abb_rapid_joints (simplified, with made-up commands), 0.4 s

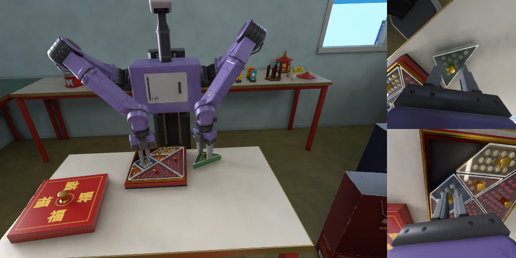R joints 131 23 40 126 -55 -54 78, 371 -103 52, 0 0 -100, -25 97 0, 17. L joints 142 23 26 135 -58 -42 37, 345 158 46, 0 0 -100, 73 68 0, 42. Torso joints 684. Base. Camera 1137 66 606, -88 5 -48, 7 100 -3
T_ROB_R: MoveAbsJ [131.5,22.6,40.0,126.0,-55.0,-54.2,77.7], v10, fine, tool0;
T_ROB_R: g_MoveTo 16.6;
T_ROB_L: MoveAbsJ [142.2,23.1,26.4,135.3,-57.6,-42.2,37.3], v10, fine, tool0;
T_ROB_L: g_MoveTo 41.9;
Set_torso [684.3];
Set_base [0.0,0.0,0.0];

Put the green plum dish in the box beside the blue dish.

T_ROB_R: MoveAbsJ [131.4,22.5,40.0,125.8,-55.0,-54.1,77.6], v10, fine, tool0;
T_ROB_R: g_MoveTo 42.6;
T_ROB_L: MoveAbsJ [142.0,22.8,26.2,135.1,-57.7,-41.9,37.7], v10, fine, tool0;
T_ROB_L: g_MoveTo 0.7;
